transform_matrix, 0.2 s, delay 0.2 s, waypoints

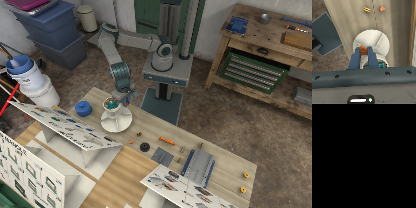R 570 -83 232, 0 0 -100, 91 -41 0, 15. Camera 1052 181 956, -57 -13 -81, -24 97 2
matrix: 0.415 0.910 0.004 0.570 0.910 -0.415 0.004 -0.083 0.005 0.001 -1.000 0.232; gripper: 0.015

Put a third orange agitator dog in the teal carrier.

matrix: 0.277 0.961 0.002 0.566 0.961 -0.277 -0.001 -0.149 -0.001 0.002 -1.000 0.226; gripper: 0.000
